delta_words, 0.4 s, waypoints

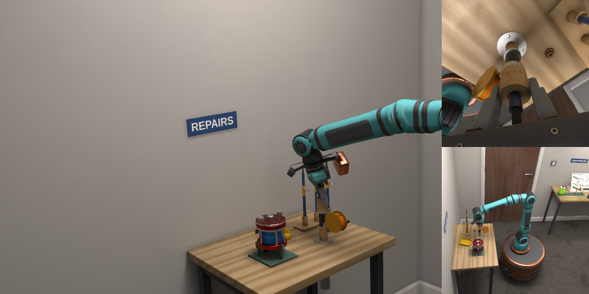R 328 568 1648, 22 97 1, -4 0 100, 38. Base. Camera 722, -2 20 98, 100 8 0

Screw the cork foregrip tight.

R left 1 down 1 near 2 cw 34 close 4 B500500500
